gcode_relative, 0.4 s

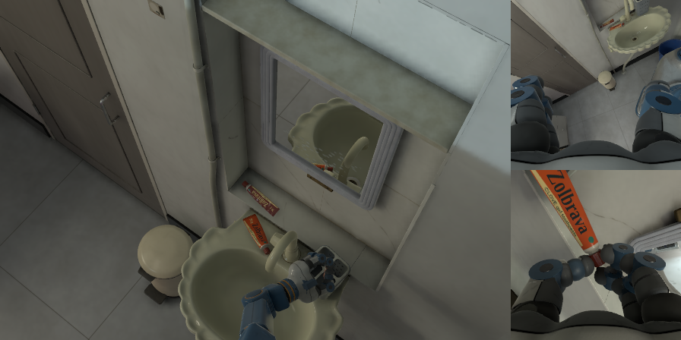R 391 -599 236, 41 -88 -26, 83 23 51, 2, tips 0 -13 108, 16 14 112, -15 9 109. L 205 262 518, 59 -61 -53, -81 -45 -38, 115, tips 0 72 116, 15 -71 117, -15 -71 117. Camera -94 -376 1851, 44 -4 -90, -14 -99 -2

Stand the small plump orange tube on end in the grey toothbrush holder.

T1 G91 G1 X-0.5 Y1.1 Z-37.6 A0.0 B0.0 C0.0 S0.0
